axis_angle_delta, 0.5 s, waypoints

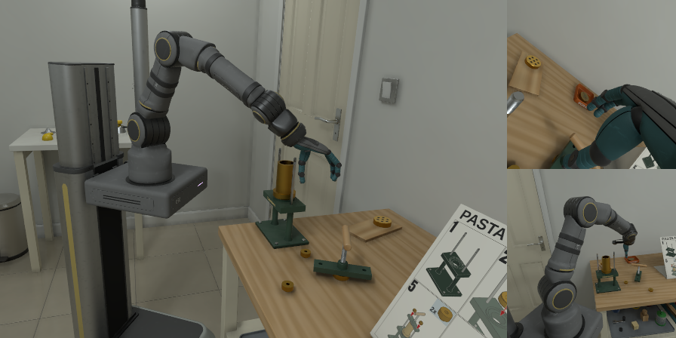R 581 -76 225, 16 4 -99, 95 28 16, 64, tips 12 1 105, 21 77 105, 5 78 105. Base. Camera 649 -935 503, -25 92 -30, 96 28 5

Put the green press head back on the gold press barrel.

position: 8.6 -6.5 -8.3; rotation: 0.13 -0.42 -0.90 12.8; gripper: 6.5; thumb: 0.0 -0.1 0.0; index: 0.0 -0.1 0.0; middle: 0.0 0.0 0.0
base: 0.0 0.0 0.0
